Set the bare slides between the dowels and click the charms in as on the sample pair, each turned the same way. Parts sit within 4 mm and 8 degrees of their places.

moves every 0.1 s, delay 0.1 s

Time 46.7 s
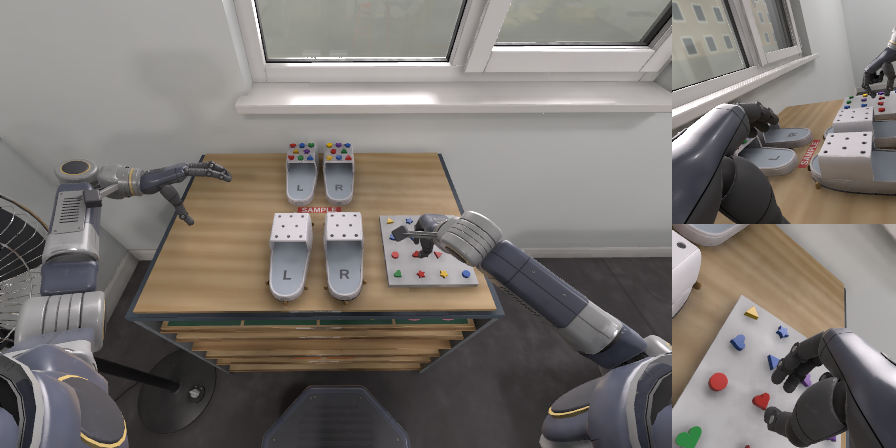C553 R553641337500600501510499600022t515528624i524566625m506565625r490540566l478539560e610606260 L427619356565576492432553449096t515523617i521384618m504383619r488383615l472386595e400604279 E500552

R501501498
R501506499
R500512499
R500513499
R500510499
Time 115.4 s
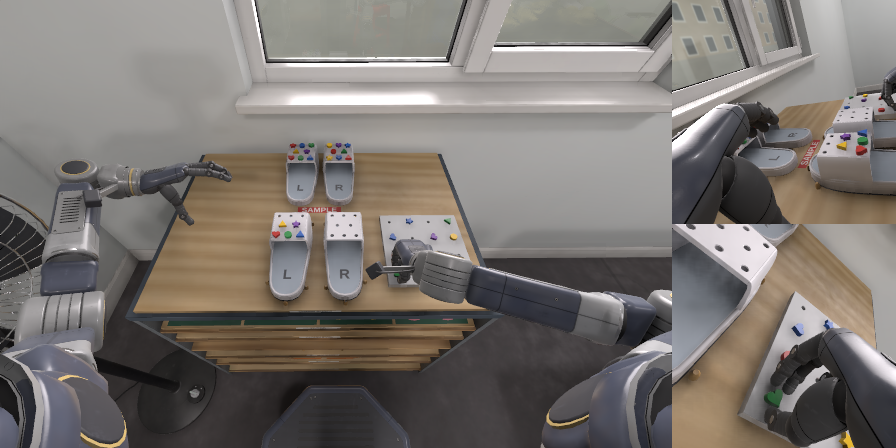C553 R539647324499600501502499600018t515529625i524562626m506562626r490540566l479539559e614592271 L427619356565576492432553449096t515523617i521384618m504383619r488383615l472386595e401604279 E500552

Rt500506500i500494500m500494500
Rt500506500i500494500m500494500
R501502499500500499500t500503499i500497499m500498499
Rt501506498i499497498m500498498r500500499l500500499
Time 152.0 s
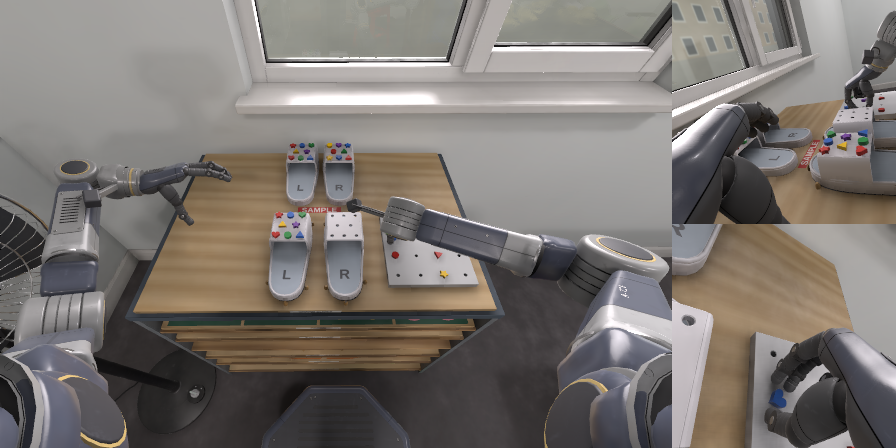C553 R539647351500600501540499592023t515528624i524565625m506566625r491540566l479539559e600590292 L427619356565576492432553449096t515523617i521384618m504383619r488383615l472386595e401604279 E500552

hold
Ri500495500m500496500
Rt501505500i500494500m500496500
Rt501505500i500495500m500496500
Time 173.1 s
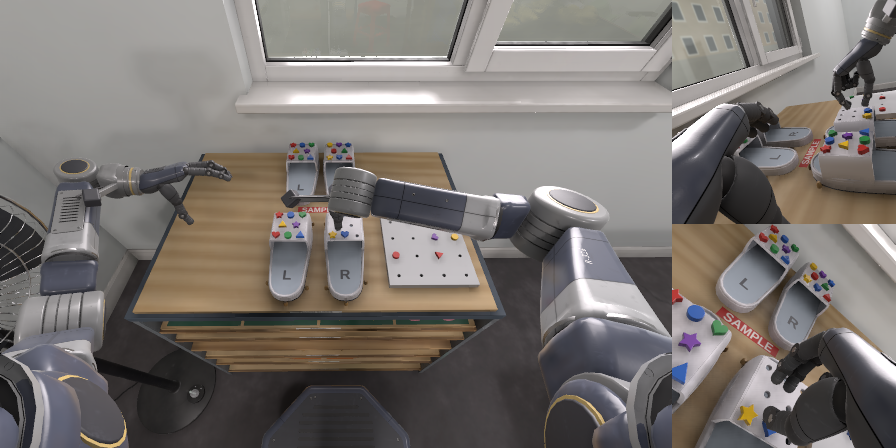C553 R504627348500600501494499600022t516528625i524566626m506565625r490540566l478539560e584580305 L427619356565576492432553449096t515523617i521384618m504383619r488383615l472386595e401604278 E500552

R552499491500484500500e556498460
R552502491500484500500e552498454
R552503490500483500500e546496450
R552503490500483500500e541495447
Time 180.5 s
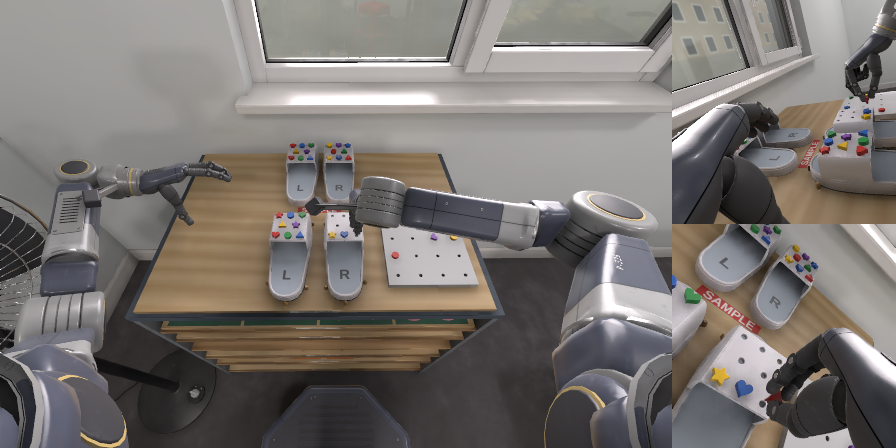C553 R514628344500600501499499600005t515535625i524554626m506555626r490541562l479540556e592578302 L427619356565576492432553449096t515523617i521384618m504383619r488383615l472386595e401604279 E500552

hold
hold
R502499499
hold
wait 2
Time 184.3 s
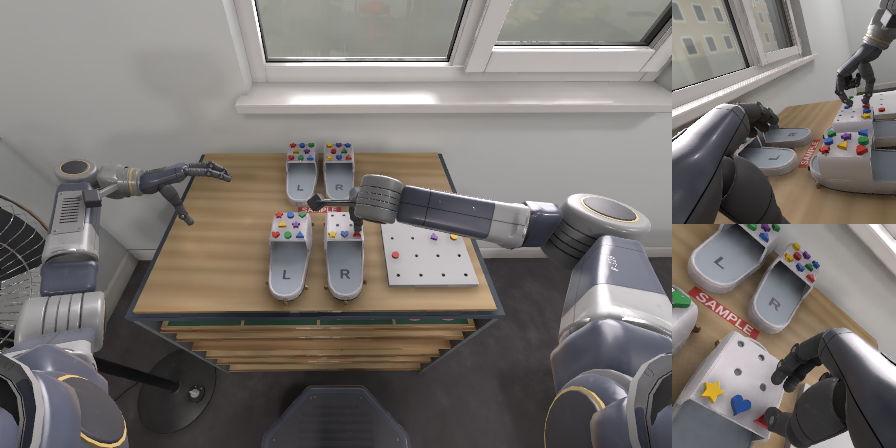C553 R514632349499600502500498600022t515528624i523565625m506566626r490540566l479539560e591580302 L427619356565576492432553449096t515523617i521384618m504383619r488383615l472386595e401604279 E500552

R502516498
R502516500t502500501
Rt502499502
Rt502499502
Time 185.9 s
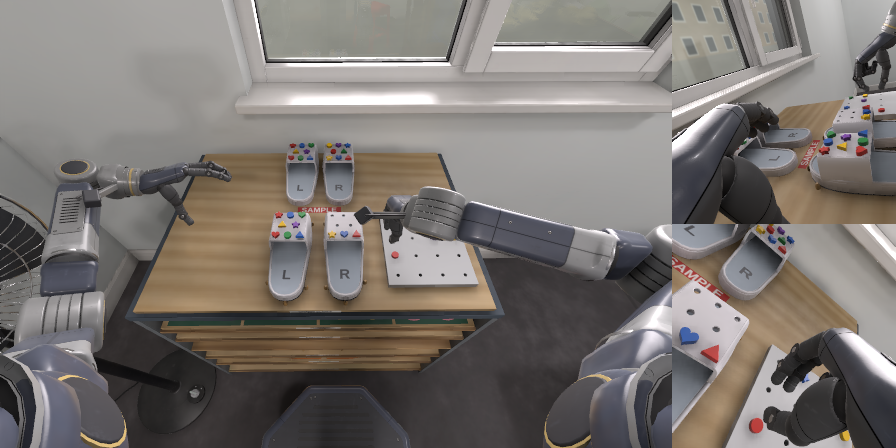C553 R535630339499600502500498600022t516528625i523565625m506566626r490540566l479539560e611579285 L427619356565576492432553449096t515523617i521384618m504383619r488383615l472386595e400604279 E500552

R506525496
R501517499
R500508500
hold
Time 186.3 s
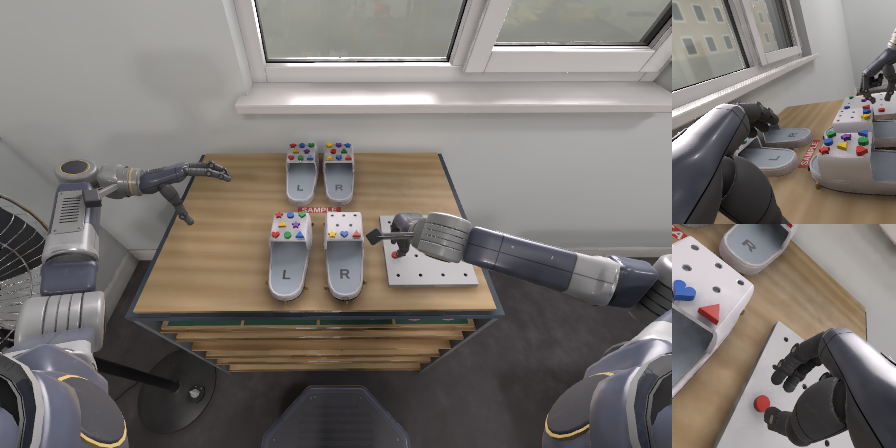C553 R539640337499600502500498600022t515528625i523565625m506566626r490540566l479539560e613584279 L427619356565576492432553449096t515523617i521384618m504383619r488383615l472386595e400604279 E500552

hold
hold
R500505499
R500511498499500499500
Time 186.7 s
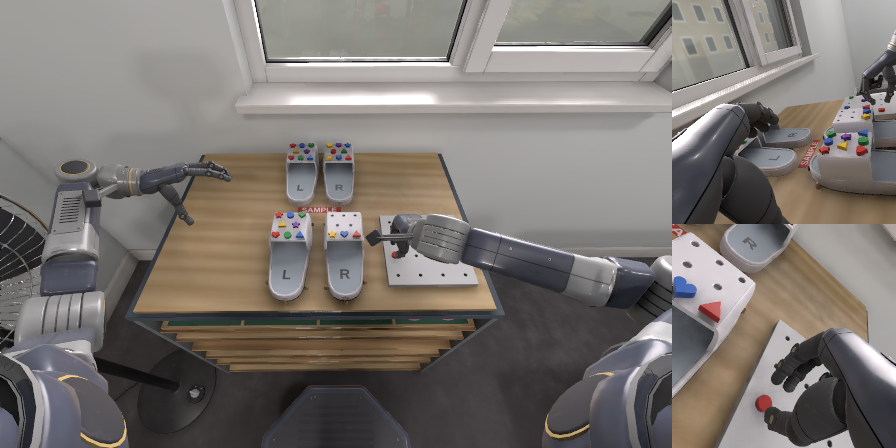C553 R539641337499600502500498600022t515528625i523565625m506566626r490540566l479539560e613585279 L427619356565576492432553449096t515523617i521384618m504383619r488383615l472386595e400604279 E500552

R500513498
R500510499e499502501
R500507499
R500505499
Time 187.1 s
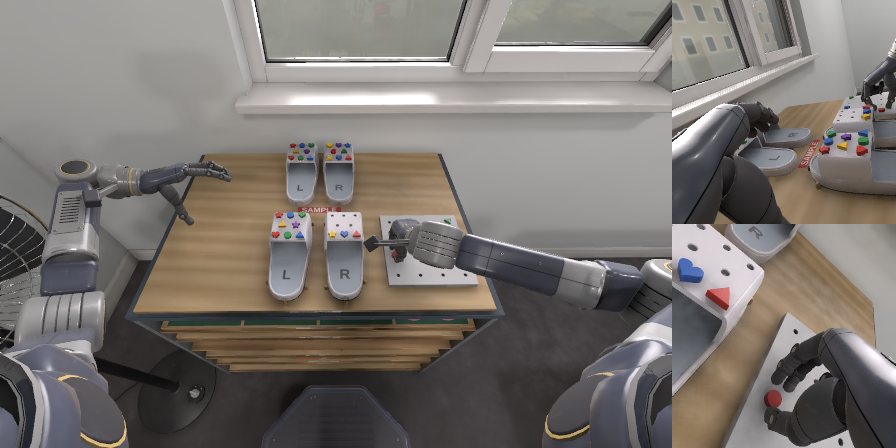C553 R539646337500600501500499600022t515528625i523565625m506566626r490540566l479539560e612587279 L427619356565576492432553449096t515523617i521384618m504383619r488383615l472386595e400604279 E500552

R500504498
hold
hold
hold
Rt501505500i500495500m500495500
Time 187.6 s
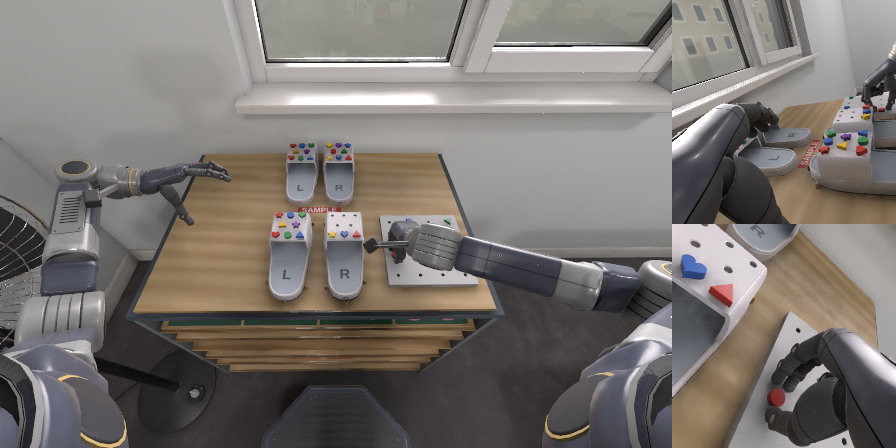C553 R539647337500600501500499600021t514529624i523565625m506566626r490540566l479539560e612587279 L427619356565576492432553449096t515523617i521384618m504383619r488383615l472386595e401604279 E500552

hold
Ri500495500m500494500
Rt501507500i500495500m500494500
Ri500495500m500497500
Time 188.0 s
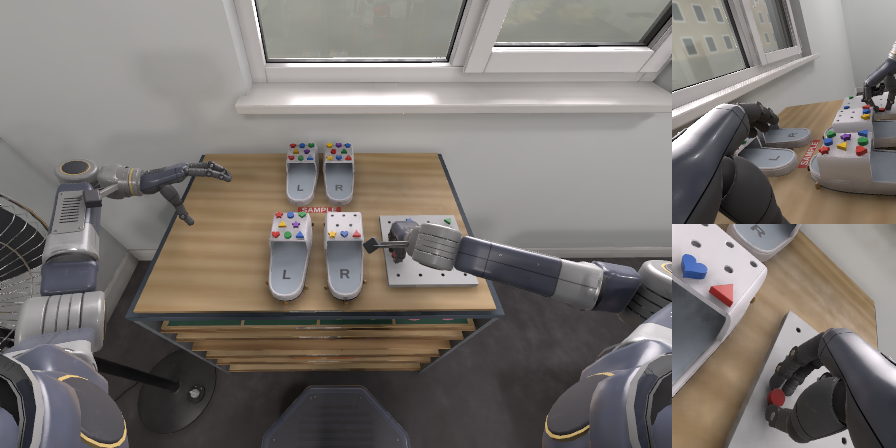C553 R539647337500600501500499600015t515531625i524560626m506561626r490540566l479539560e612587279 L427619356565576492432553449096t515523617i521384618m504383619r488383615l472386595e401604279 E500552

Rt500503499i500499499
Rt501505498i500499499m500498498r500501499l500500499
Rr500500498l500500498
R501499499r500500497l500500497
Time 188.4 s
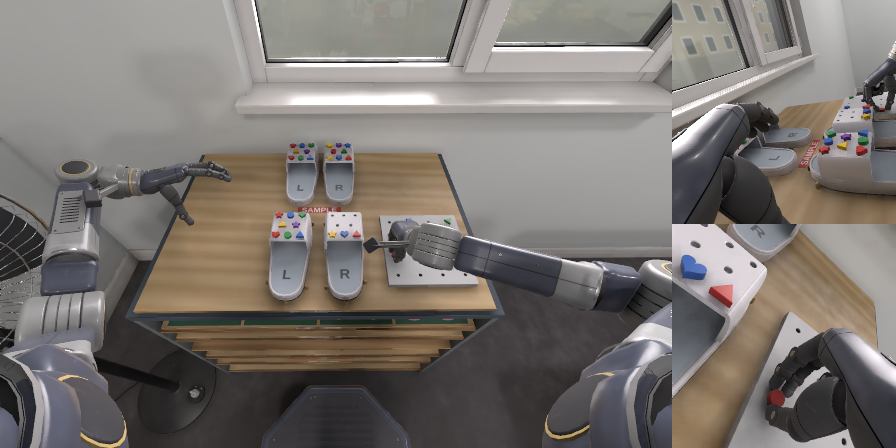C553 R539647337500600501500499600013t515531625i524559625m506559626r490540566l479539559e612587279 L427619356565576492432553449096t515523617i521384618m504383619r488383615l472386595e401604279 E500552

R501495499r500500497
R501493500
hold
R500498499
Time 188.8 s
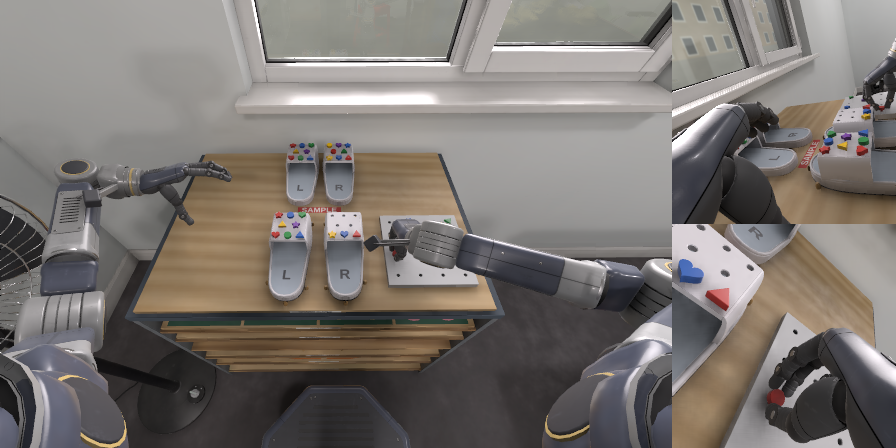C553 R539645337500600501500499600013t515532625i524559625m506560625r490540563l479539557e612587279 L427619356565576492432553449096t515523617i521384618m504383619r488383615l472386595e400604279 E500552

hold
hold
R500494499
R500488499
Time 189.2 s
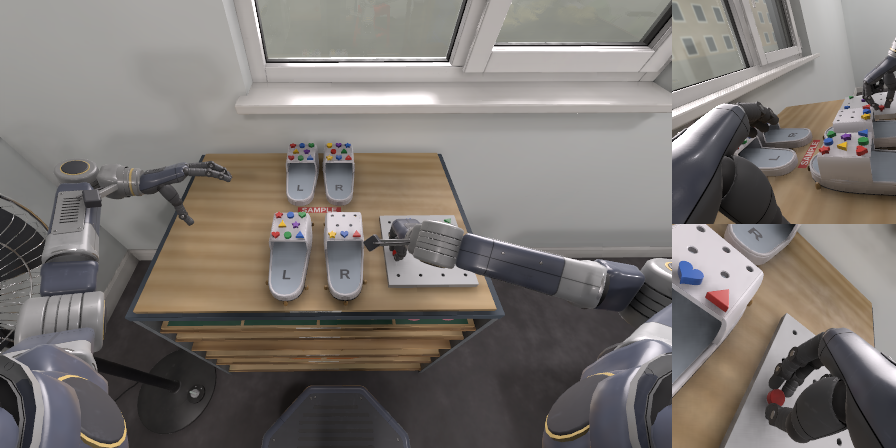C553 R539645337500600501500499600013t515532625i524559625m506560625r490540563l479539557e612586279 L427619356565576492432553449096t515523617i521384618m504383619r488383615l472386595e400604279 E500552

R501481499
R500476499e501486506
R495468501e498482512
R488463504e492482519
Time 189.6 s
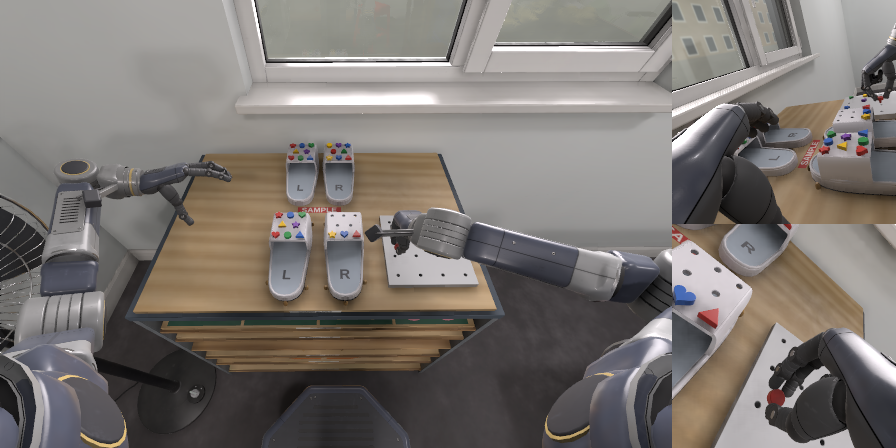C553 R539636337500600501500499600013t515532625i524559625m506560625r490540563l479539557e613583280 L427619356565576492432553449096t515523617i521384618m504383619r488383615l472386595e400604279 E500552

R476470509e480487529
R464480514e470492536
R457490516e462496538
R455496517e460499534
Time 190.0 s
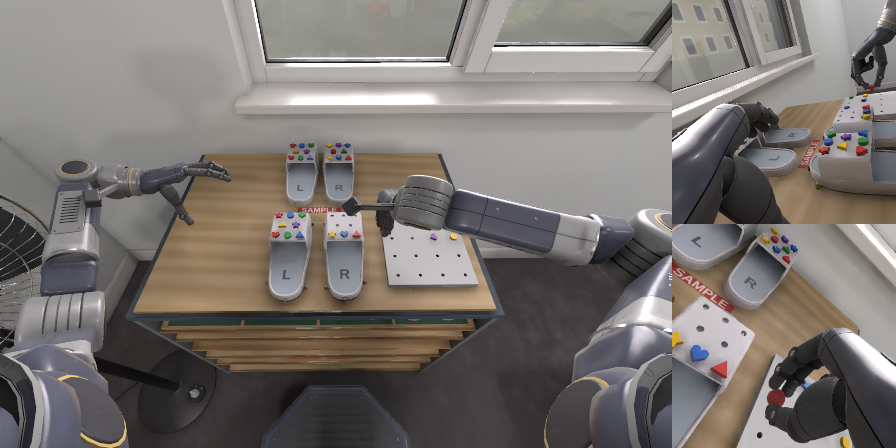C553 R527625342500600501500499600013t515532625i524559625m506560625r490540563l479539557e605577292 L427619356565576492432553449096t515523617i521384618m504383619r488383615l472386595e400604279 E500552

R457499516e459500529
R461499515e462500523
R468501512e468500517
R476503509e477500511
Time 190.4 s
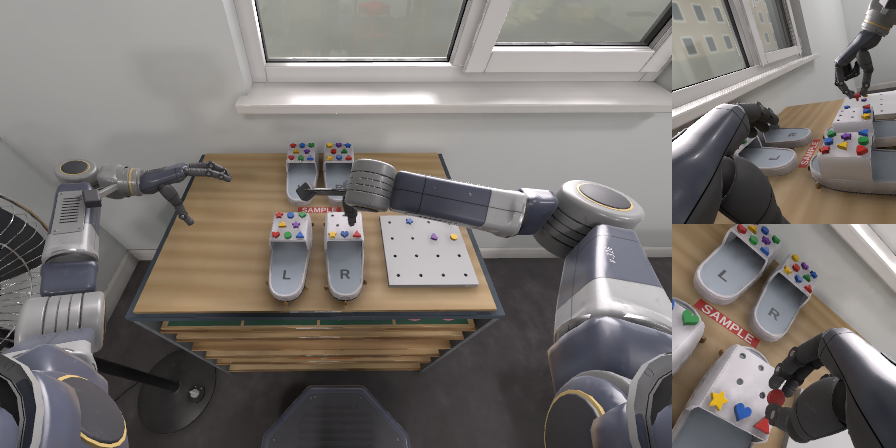C553 R509624349501600500500500600013t515532625i524559625m506560625r490540563l479539557e588576305 L427619356565576492432553449096t515523617i521384618m504383619r488383615l472386595e401604279 E500552

R485506505
R492508502
hold
Rt499505499m500498500r500501499l500500499
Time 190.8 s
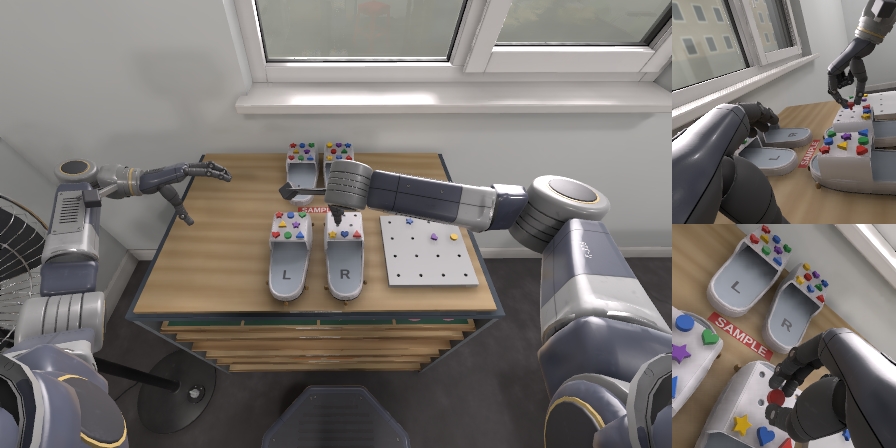C553 R502627351501600501500499600013t515532625i524559625m506560625r490540563l479539557e580577308 L427619356565576492432553449096t515523617i521384618m504383619r488383615l472386595e401604279 E500552

R501500499
hold
hold
hold
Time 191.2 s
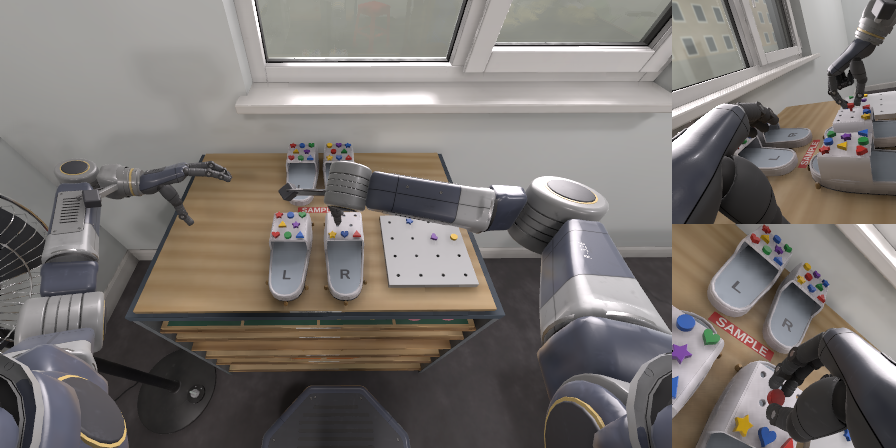C553 R502627351500600501500499600012t514532625i524559625m506560626r490541562l478540556e580577308 L427619356565576492432553449096t515523617i521384618m504383619r488383615l472386595e401604279 E500552

R502505499
R502511499
R502511500
R501507500
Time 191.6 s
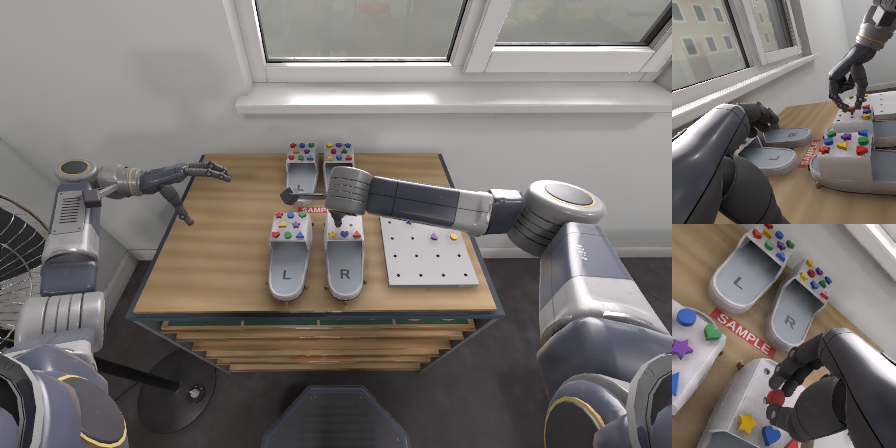C553 R502631351500600501500499600012t514532625i524559625m506560626r490541562l478540556e580579308 L427619356565576492432553449096t515523617i521384618m504383619r488383615l472386595e401604279 E500552

R501506499
R501506498
R501504499
hold
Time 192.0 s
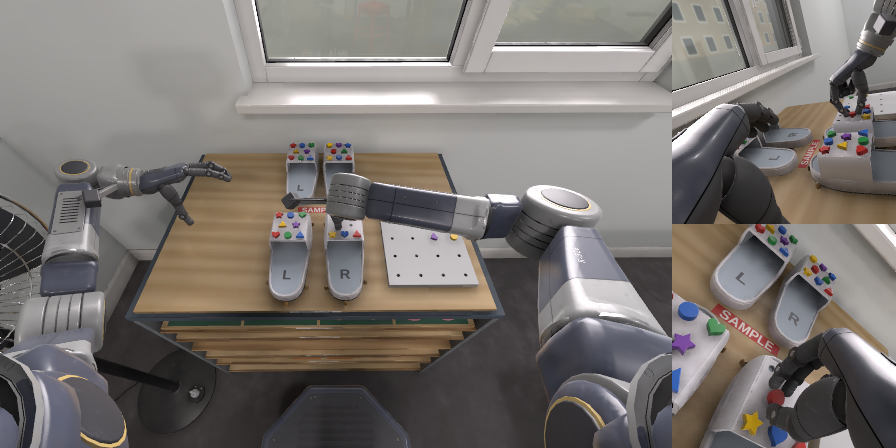C553 R503633352500600501500499600012t514532625i524559625m506560626r490541562l478540556e580581307 L427619356565576492432553449096t515523617i521384618m504383619r488383615l472386595e401604279 E500552

Rt501504499i499497500
hold
Rt501503499i499498499m500498499
Rt500501500i500500499m500499500
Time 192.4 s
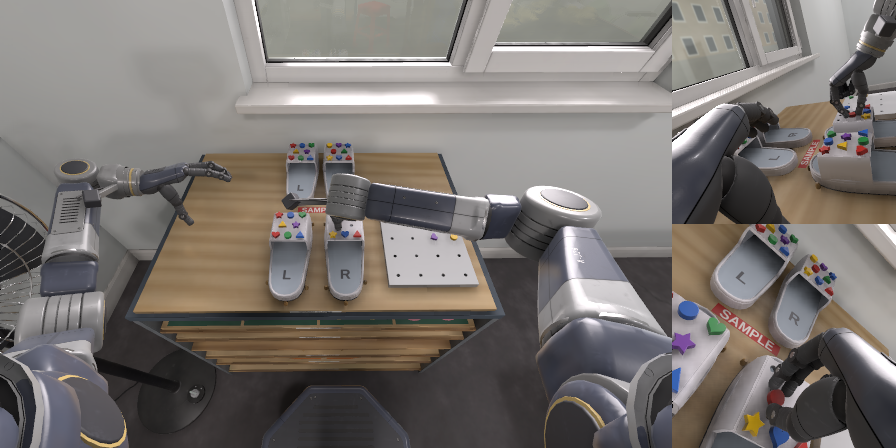C553 R503634352500600501500499600012t515532625i524559626m506560626r490541562l478540556e580581307 L427619356565576492432553449096t515523617i521384618m504383619r488383615l472386595e401604279 E500552

Rt500499500i500501500m500501500
Rt500498500i501503500m500503500
Rt500497500i500504500m500504500
hold
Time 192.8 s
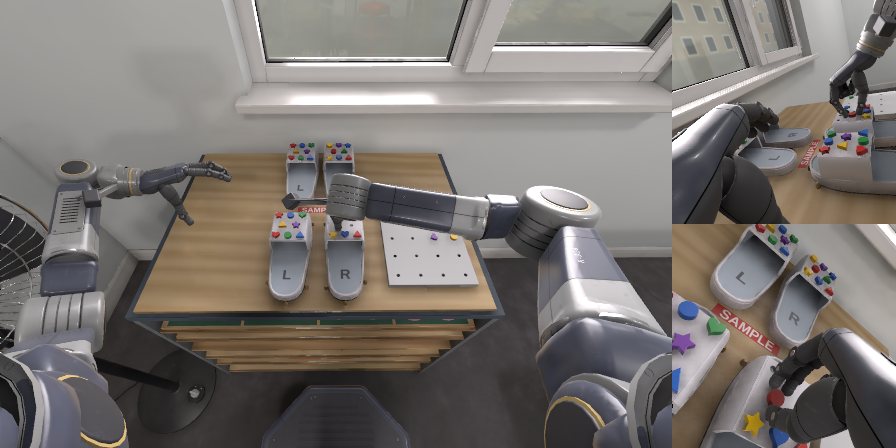C553 R503634352500600501500499600016t514530625i524561626m506562626r490541562l478540556e580581307 L427619356565576492432553449096t515523617i521384618m504383619r488383615l472386595e401604279 E500552

Rt500499500m500502500r500500502l500500501
Rt500501499l500500502
R501498499m500500499r500499503l501499502
R501492499r500500502l500500502
R501488500r500500502l500500502
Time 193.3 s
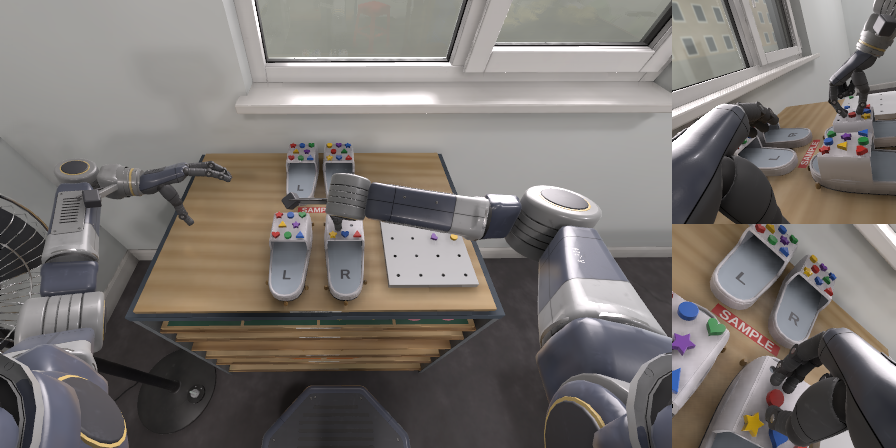C553 R503633352500600501500499600019t514530624i524563625m506564626r490540564l479539558e580581307 L427619356565576492432553449096t515523617i521384618m504383619r488383615l472386595e401604279 E500552

R500492509t501500500e498493503
R500499517501500501500e496495503
R500506513
R501511504
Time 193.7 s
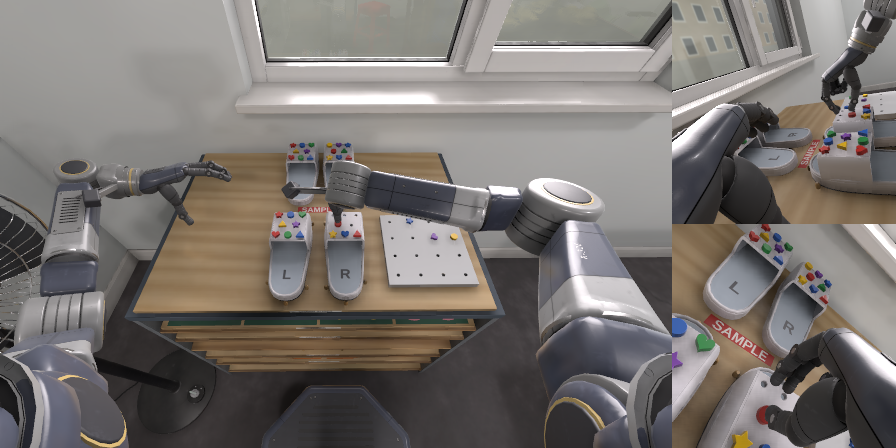C553 R502631357500600501500499600019t515530624i524563625m506564625r490541566l478539559e580578308 L427619356565576492432553449096t515523617i521384618m504383619r488383615l472386595e401604279 E500552

R501513498
R502516498t500500501
R502516499
Rt500497502
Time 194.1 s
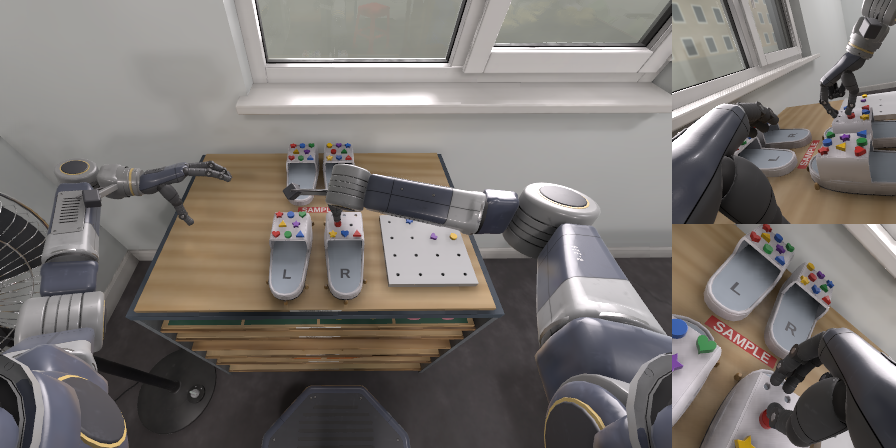C553 R502632358499600502500498600016t515533623i524563625m506564625r490541566l478539559e579580309 L427618357565576492432553449096t515523617i521384618m504383619r488383615l472386595e401604280 E500552

hold
Rt501495502
R503513499t501495502
R503499498
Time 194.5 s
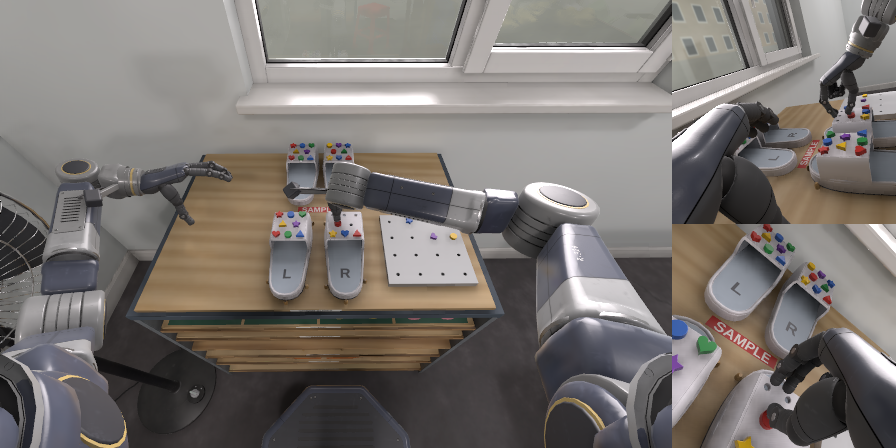C553 R502632358499600501500499600016t514532623i524563625m506564625r490541566l478539559e579580309 L427619357565576492432553449096t515523617i521384618m504383619r488383615l472386595e401604280 E500552

R503485495t501495503e500491502
R502484489e503491501
R501490482t500501500
R501497485t500503499
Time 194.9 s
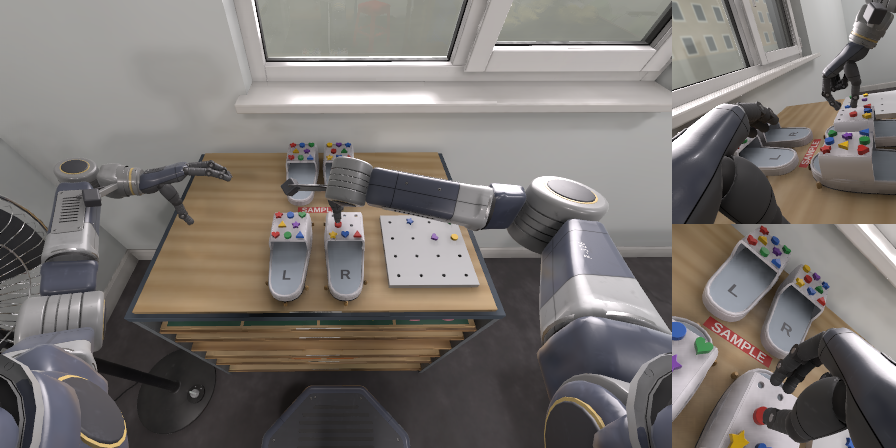C553 R502628354500600501500499600022t515527626i524563625m506564625r490541566l478539559e580577308 L427619356565576492432553449096t515523617i521384618m504383619r488383615l472386595e401604278 E500552

Rt500503498
hold
hold
hold
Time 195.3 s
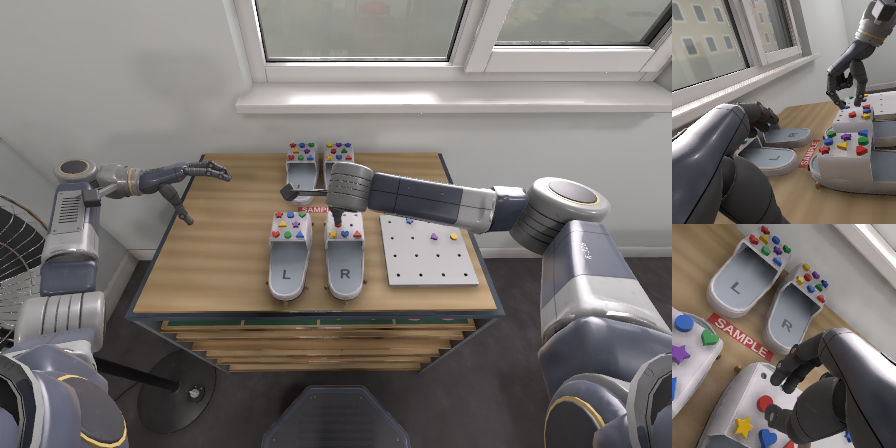C553 R502628352500600502500498600018t516531624i524563625m506564625r490541566l478539559e581577308 L427618356565576492432553449096t515523617i521384618m504383619r488383615l472386595e401604279 E500552

hold
R501506498
R501512499
R502513499
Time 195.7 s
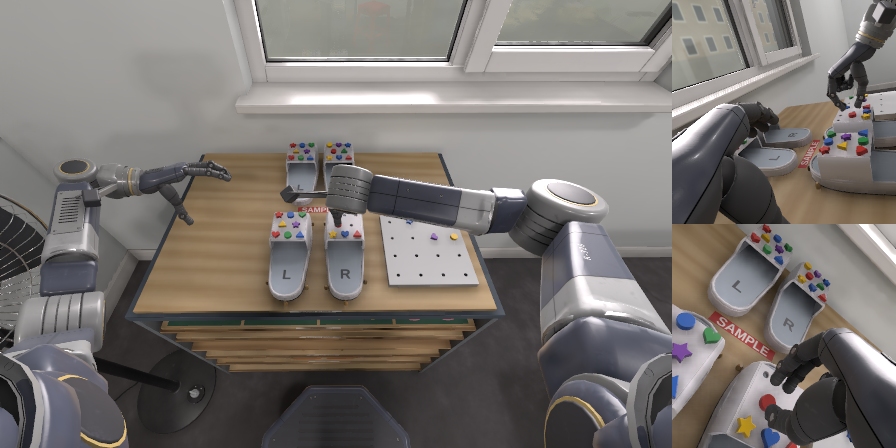C553 R502630352500600501500499600018t516531624i524563625m506564625r490541566l478539559e581578308 L427618356565576492432553449096t515523617i521384618m504383619r488383615l472386595e401604279 E500552

R502509499500500499500
R501507499
R501505499
R501503498
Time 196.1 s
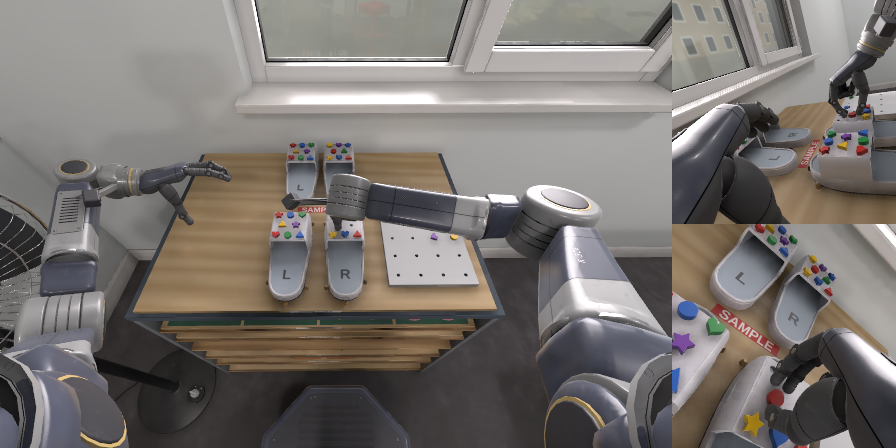C553 R503634352501600501500499600018t516530624i524563625m506564625r490541566l478539559e580580307 L427618356565576492432553449096t515523617i521384618m504383619r488383615l472386595e401604279 E500552

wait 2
Rt499499501
Rt499502501i500496500m500496500
Rt499503500i500495500m500495500
Rt500505500i500495500m500495500
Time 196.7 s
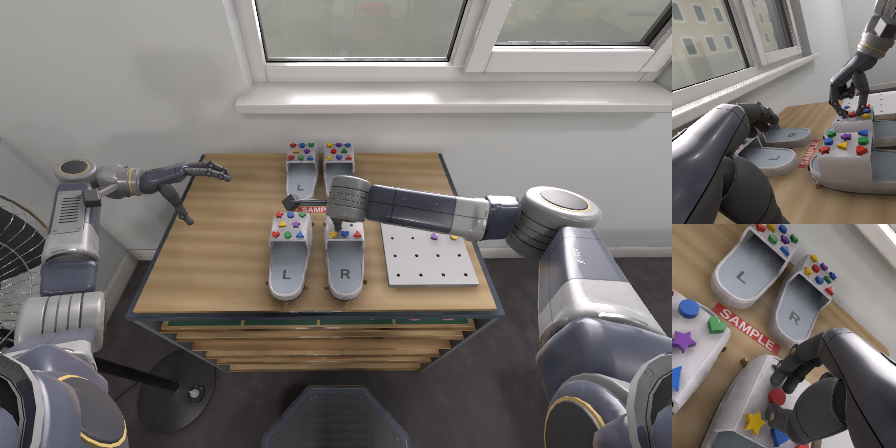C553 R503634352500600501500499600017t515531624i524563625m506563625r490541566l478539559e580581307 L427619356565576492432553449096t515523617i521384618m504383619r488383615l472386595e401604279 E500552

R501501500t500501500i500494500m500499500
Rt500504499i499498499m500498499
Rr500500498l501500498
Ri499500499
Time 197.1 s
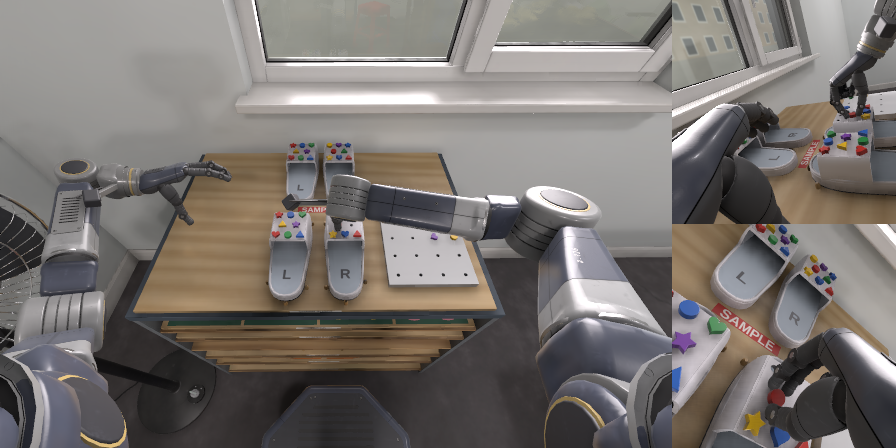C553 R503634352500600501500499600013t515532625i524558626m506560626r490541566l478539559e580581308 L427619356565576492432553449096t515523617i521384618m504383619r488383615l472386595e401604279 E500552

R501497499r500500497l501500497
R501492499e501494501
R501488499e501491502
R501487499
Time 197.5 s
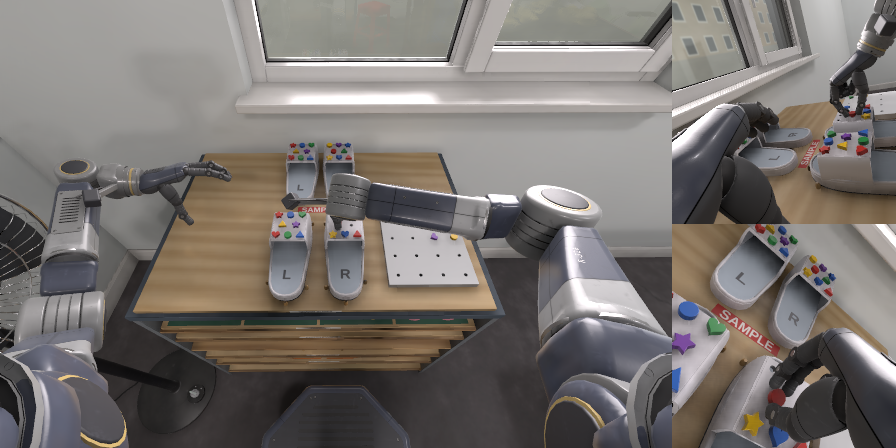C553 R502633352500600501500499600013t515532625i524560625m506560625r490541563l479539557e580580307 L427619356565576492432553449096t515523617i521384618m504383619r488383615l472386595e401604279 E500552

R501488499
R501490499
R501494499
hold
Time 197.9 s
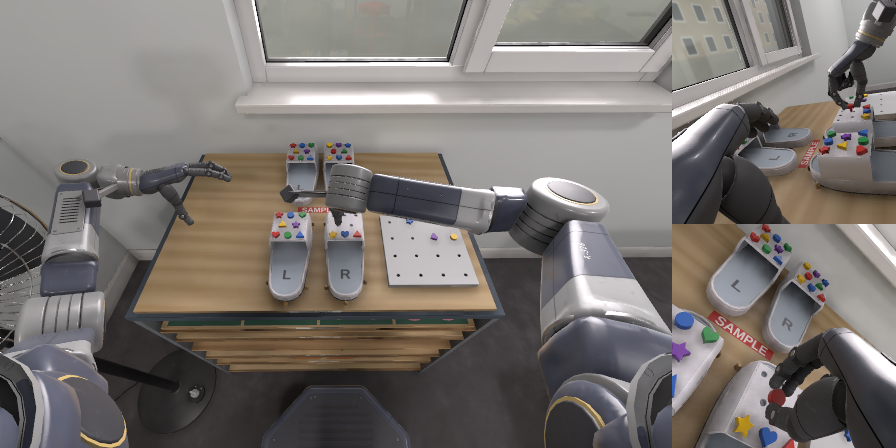C553 R503628352501600501500499600013t515532625i524560625m506560625r490541562l479539556e580577308 L427619356565576492432553449096t515523617i521384618m504383619r488383615l472386595e401604279 E500552

hold
hold
R501506499
R500512498
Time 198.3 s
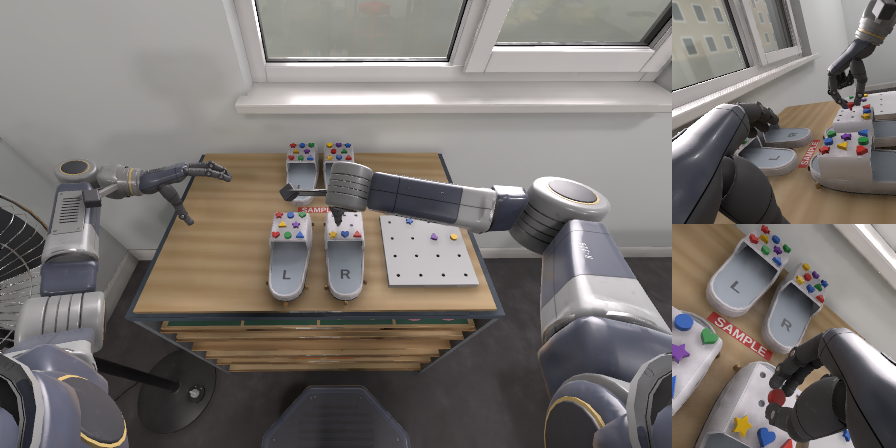C553 R503628352501600501500499600013t515532625i524560625m506560625r490541562l479539556e580577308 L427619356565576492432553449096t515523617i521384618m504383619r488383615l472386595e401604279 E500552

R500511498
R501508499
R501507499
R501506499
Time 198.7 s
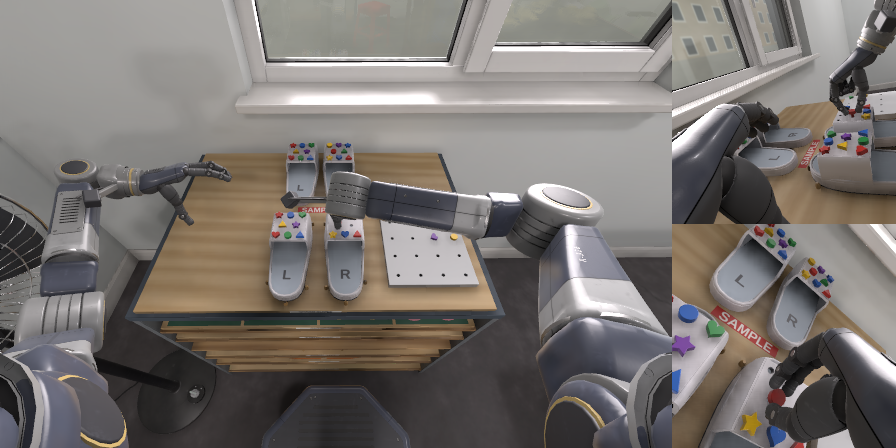C553 R502632351501600501500499600013t515532625i524560625m506560625r490541562l479539556e580580308 L427619356565576492432553449096t515523617i521384618m504383619r488383615l472386595e401604279 E500552

R501503499
hold
hold
Rt500503499m500499500
Rt500501500i500499500
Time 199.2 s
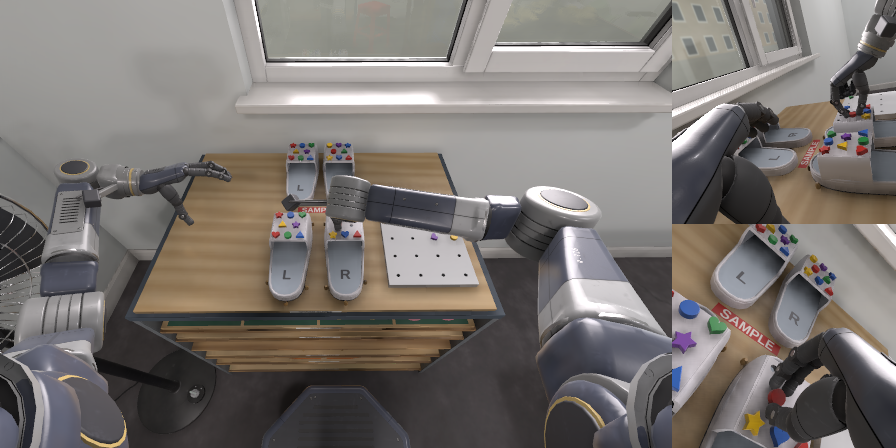C553 R503634351501600501500499600013t515532625i524560625m506560625r490541562l479539556e580581307 L427619356565576492432553449096t515523617i521384618m504383619r488383615l472386595e401604279 E500552

Rt500499500i500501500m500501500
Rt500498500i500502500m500502500
Rt500497500i500503500m500503500
Rt500498500
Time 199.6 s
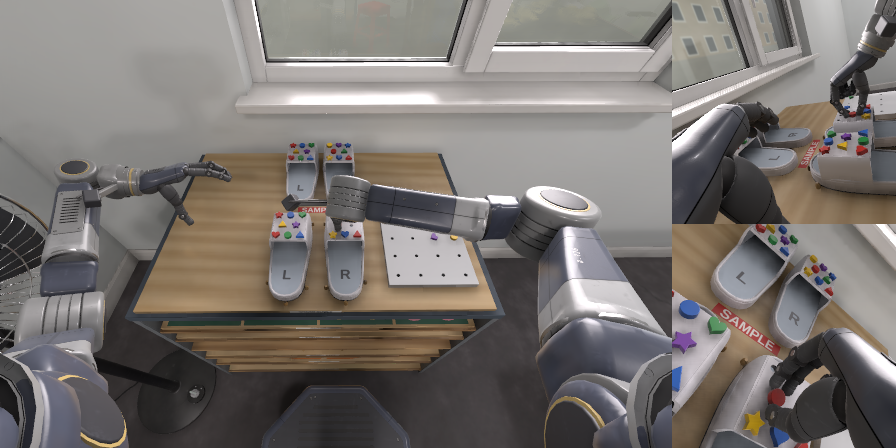C553 R503634351501600501500499600015t515531625i524561626m506561626r490541562l479539556e580581307 L427619356565576492432553449096t515523617i521384618m504383619r488383615l472386595e401604279 E500552

Rt500499500r500500501l500500501
Rt500501500r500500502l500500502
R501498499
R501493499r500500502l500500502
R501488501r500500502e500492502
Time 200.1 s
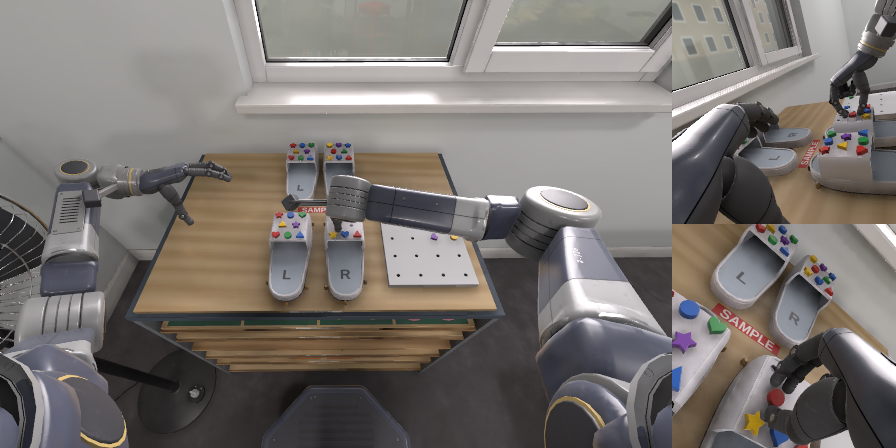C553 R503634351501600501500499600019t515530625i524563626m507564626r490541564l479539558e580581307 L427619356565576492432553449096t515523617i521384618m504383619r488383615l472386595e401604279 E500552

R501491509l500500501e498492503
R501498517500500501500e497497502
R501506513e498503500
R501512504e498506499
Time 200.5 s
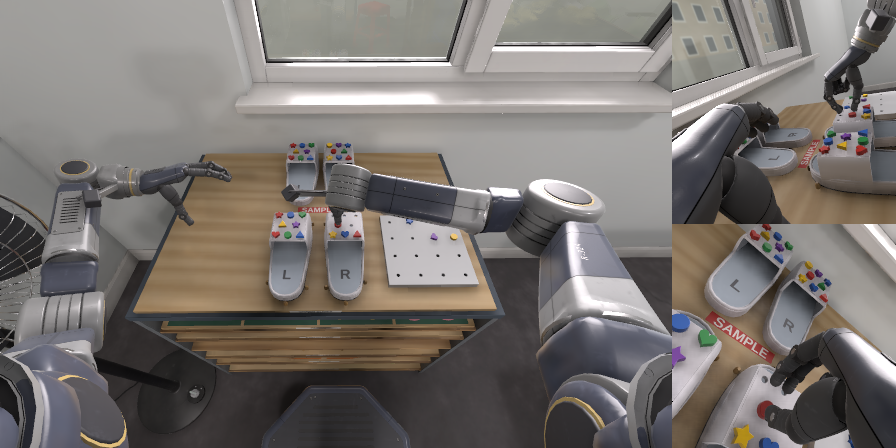C553 R503631356500600501500499600018t515530625i524563626m507564626r490541566l479539559e580578308 L427619356565576492432553449096t515523617i521384618m504383619r488383615l472386595e401604279 E500552

R500515499e497507499
R501520498
R502520499
hold
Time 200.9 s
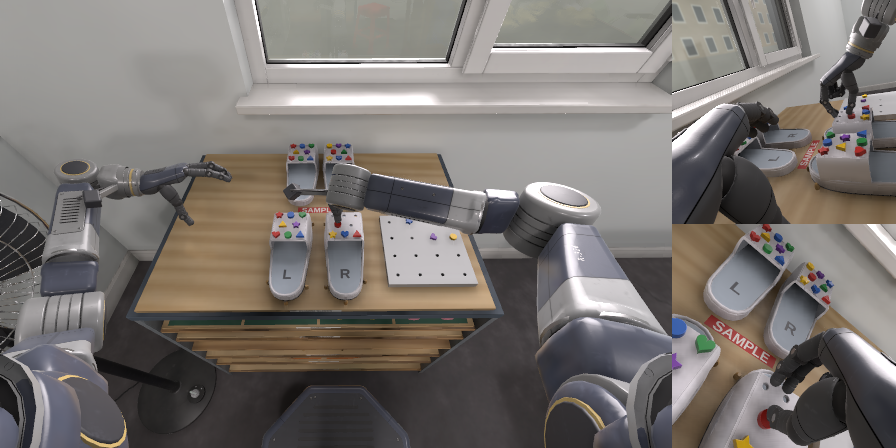C553 R502633358499600502499498600017t513531624i524563626m507564626r490541566l479539559e579580310 L427619357565576492432553449096t515523617i521384618m504383619r488383615l472386595e401604280 E500552

Rt503498501
hold
R503518499t504496501i500502500m500502500
R503510499
